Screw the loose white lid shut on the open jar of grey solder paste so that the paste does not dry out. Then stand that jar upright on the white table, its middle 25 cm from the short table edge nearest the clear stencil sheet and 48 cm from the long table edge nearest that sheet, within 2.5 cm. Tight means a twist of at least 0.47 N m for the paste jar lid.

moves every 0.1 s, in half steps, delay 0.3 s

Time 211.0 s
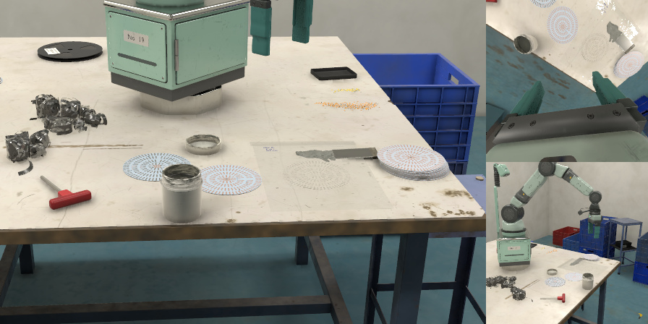C524 R519581539500600500564500577094e489482604

hold
R498502501501498502500
R497504505503494503500
R495508512506488508500
R490514522510482515500
R481524534514476520500
R475534548512474521500
R471544556512472524500
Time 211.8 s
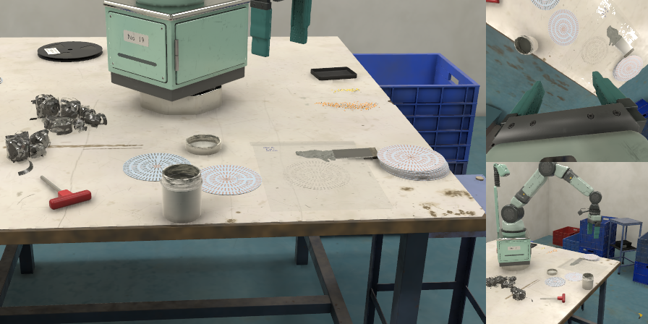C524 R519582541497600502560500580094e490483604

R469552560512474524500
R469560560511474522500
R469564563509472524500
R469564563508472525500
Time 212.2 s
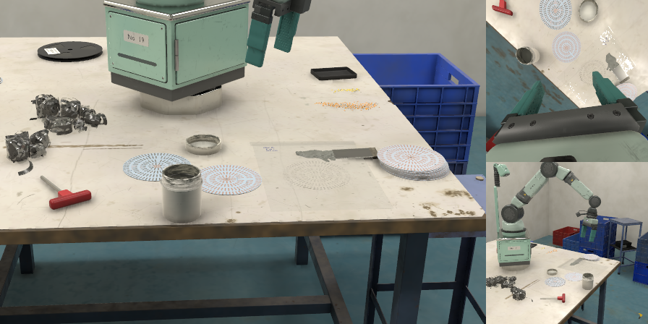C524 R514588550481598509545500589094e493484604

R469566563506472526500
R469568563506472526500
R471564561503474526500
R471564561503474526500
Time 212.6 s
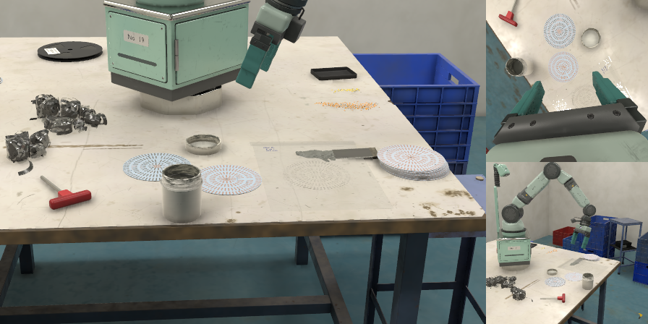C524 R508601562464593510527500596094e500487604

R470566564501472526500
R471564561501472526500
R472560560498472525500
R474554559498474525500
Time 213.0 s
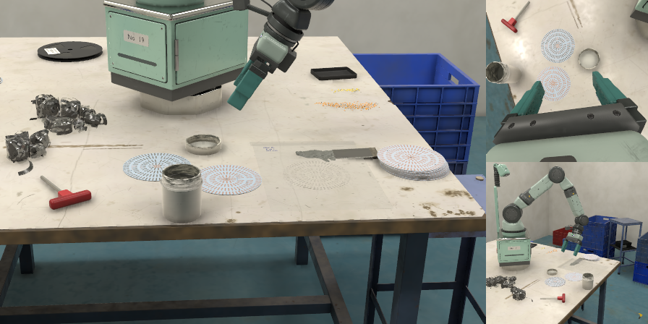C524 R502613573448585505510500600094e512494606

R475546557497474524500
R477538551497474524500
R483526538495474522500
R489516525495480519500
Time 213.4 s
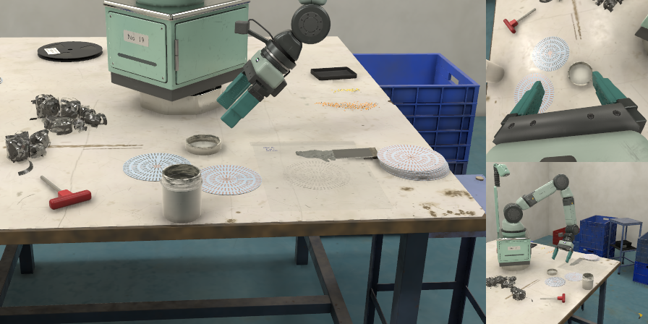C524 R495627588432572491487500599094e529506612

R493508514496486514500
R498504507
R500502503
R500502500500500500500
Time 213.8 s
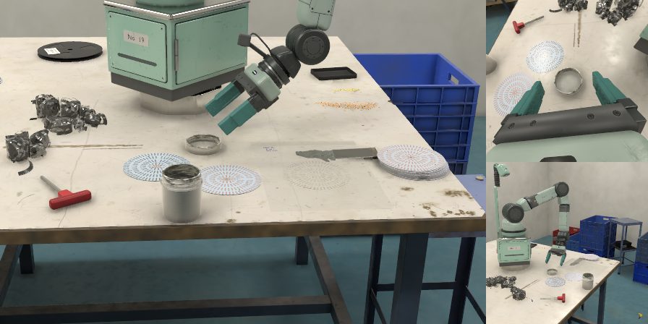C524 R491633596424560476470500595094e542518624

hold
R500500500500500500493
R496504498
R488512495
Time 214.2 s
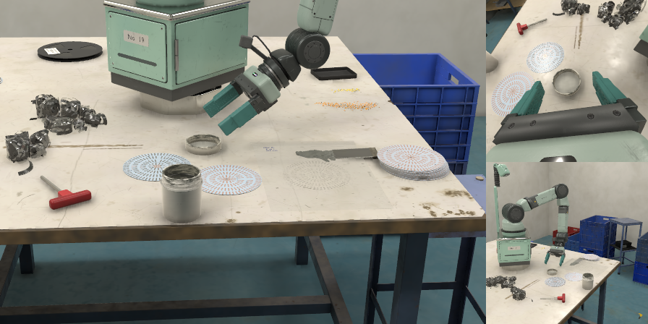C524 R491634597423557473467500595094e544520626

R478526490
R471536485
R471536485
R480530488
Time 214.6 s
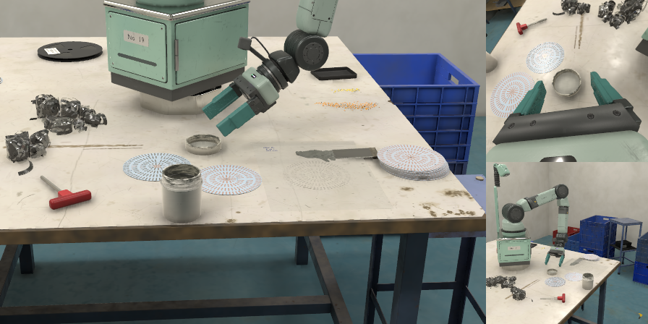C524 R490635596423557473467500594087e545522625

R489520493
R495514497
R497506497
R499502498
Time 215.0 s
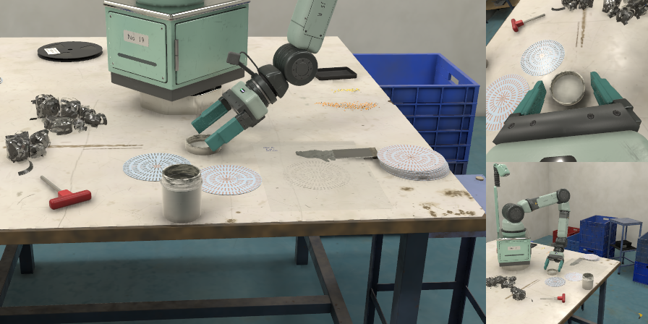C524 R485641594423557473467500595087e546530623

hold
R500500500500500500473
hold
hold
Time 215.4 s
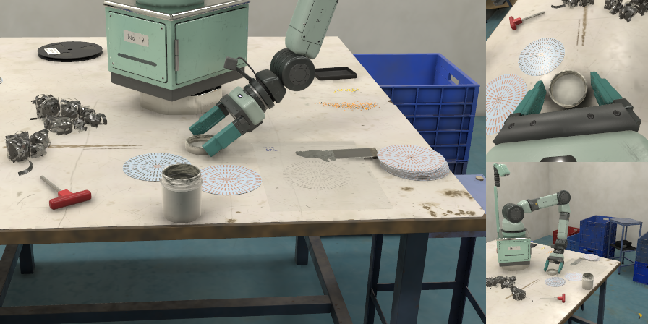C524 R484644593423557473467500595087e546532622

hold
hold
hold
hold
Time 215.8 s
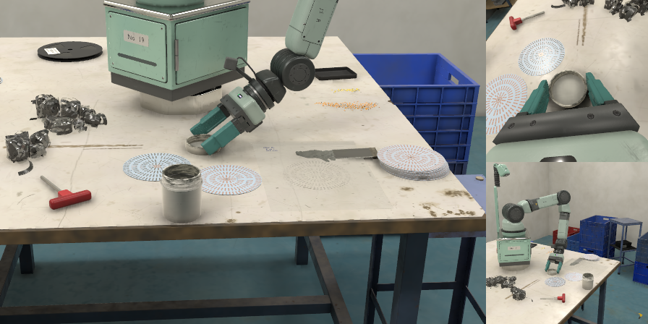C524 R484644593423557473467500595071e546532622

hold
R500494500502500493500
R498490501504500486500
R498486501509500477500
R500486500513500468500
R499488498513500463500
R500490500513500460500
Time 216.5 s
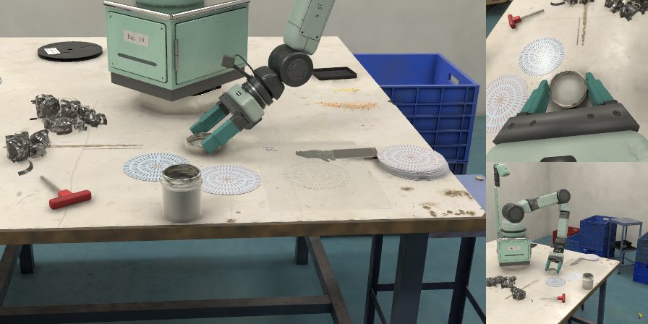C524 R484643593425561474467500594070e546529622

R500494500513500463500
R500494500513500463500
R498494501513500463500
R501494502513500460500
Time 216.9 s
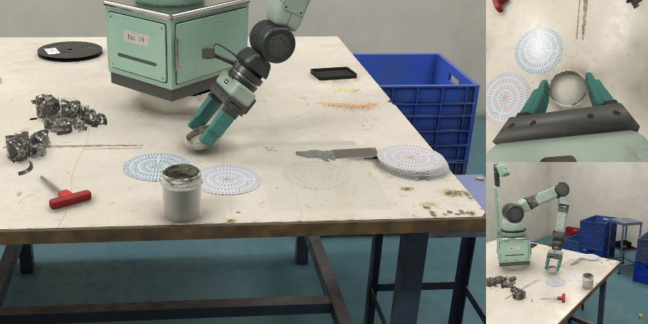C524 R483641593440578479467500594070e540517621

R503494500513500460500
R502496499512500461500
R500498500513500460500
R501498502513500463500
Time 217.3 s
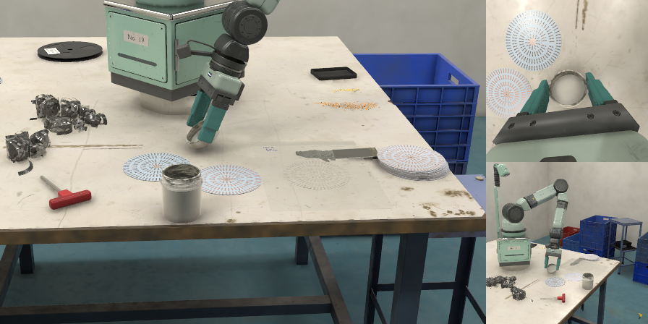C524 R483639593467594489467500594070e539514620

R503498500515500462500
R503498500515500462500e435500426
R503500500513500460500
R501500502513500460500
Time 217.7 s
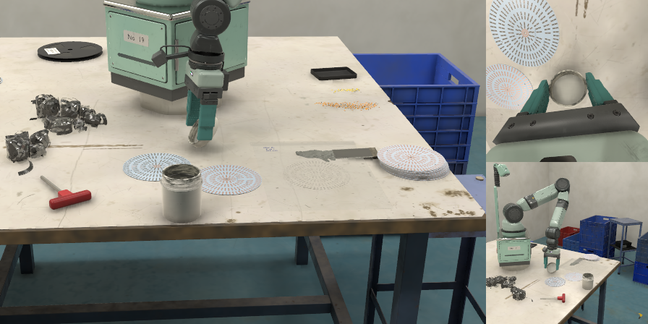C524 R484638593494600498467500594070e530512608

R503502500513500463500
R503504500513500463500
R501508502513500463500
R501510502513500463500
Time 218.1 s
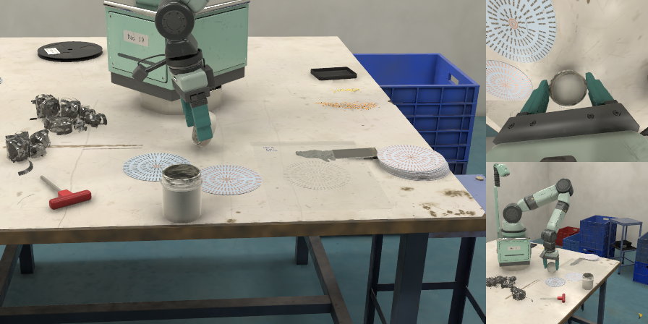C524 R484638593522597507467500594070e516513593

R501512502510500471500
R503510500507500481500
hold
R500502500500500497500
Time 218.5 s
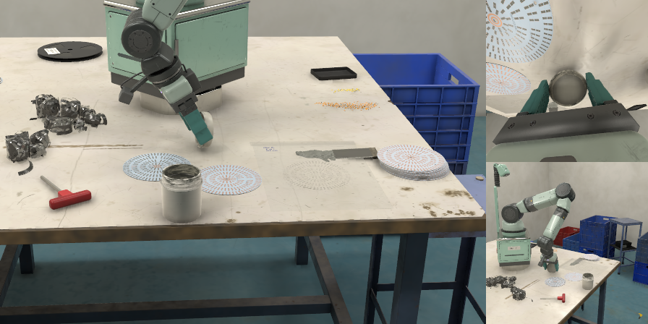C524 R485640593547587516467500594070e501520580

hold
hold
R500502500500500500524
hold
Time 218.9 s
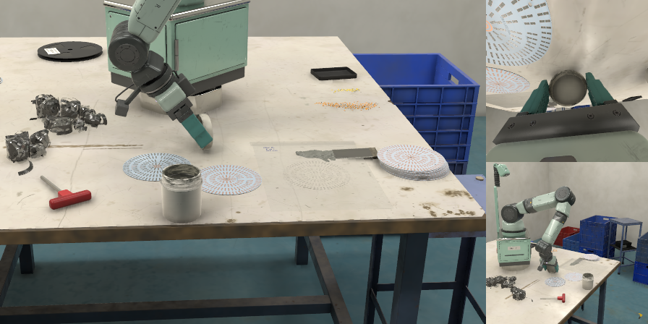C524 R485641594554582519467500594070e495523577

hold
hold
R500500500500500503500
R500500500498500507500
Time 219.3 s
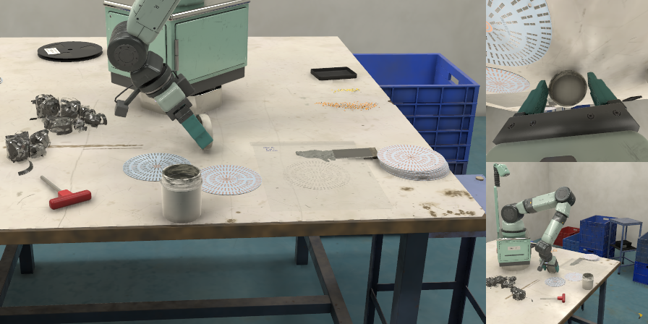C524 R485641594555582519467500594077e495524577

R500500500496500514500
R499500498492500522500e550480528
R499500498489500530500
R499500498487500537500
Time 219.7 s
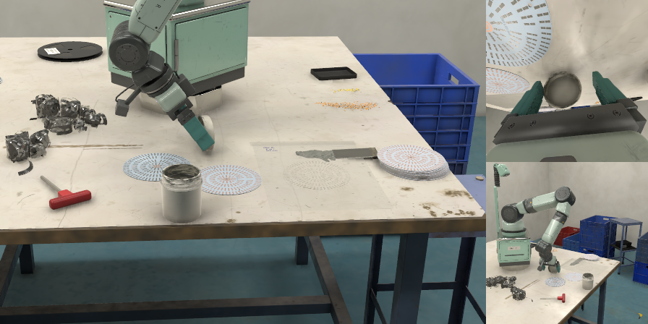C524 R485641594553583519467500594094e496523577

R499498498487500537500
R497498500487500537500
R497500500487500537500
R498500501488500539500
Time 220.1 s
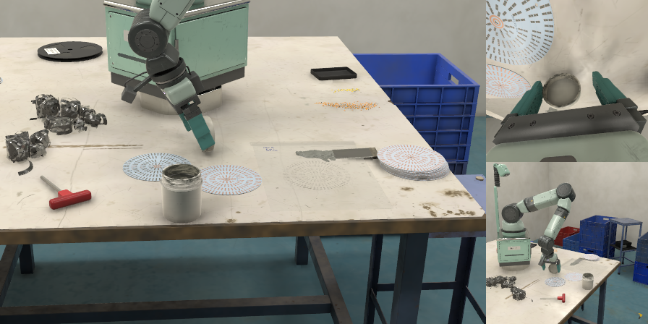C524 R485641593535593512467500594094e508518585

R500498500487500537500
R500498500487500537500e573502580
R500500500487500537500e566508578
R499500498487500537500
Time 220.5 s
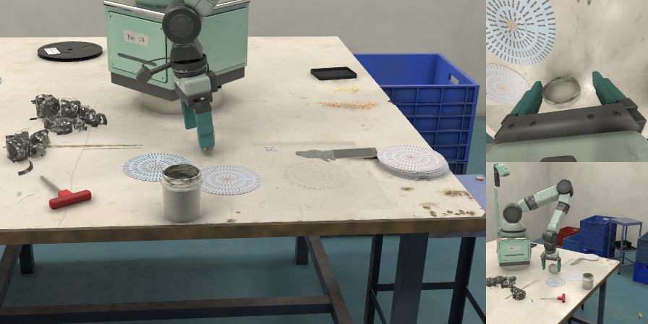C524 R484641593510599504467500594094e522514598

R499498498485500538500
R500498500485500538500
R500498500487500537500
R500498500488500539500
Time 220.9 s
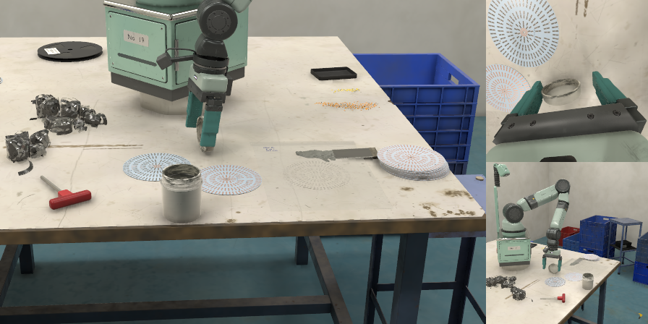C524 R484641593483598494467500594094e535515614

R502498499487500537500
R502498499487500537500
R500498500487500537500
R500498503488500539500
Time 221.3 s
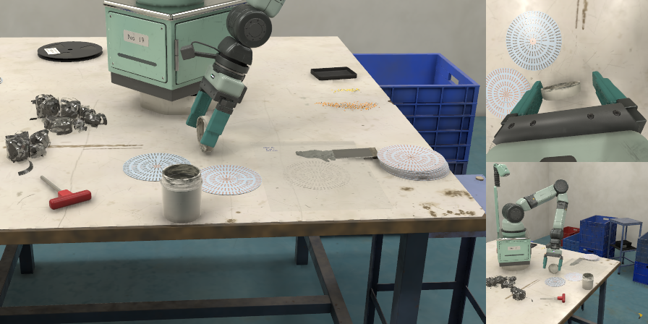C524 R484640593457589485467500594094e540515621

R500498503488500539500
R500498500487500537500
R502498499487500534500
R501500502489500527500
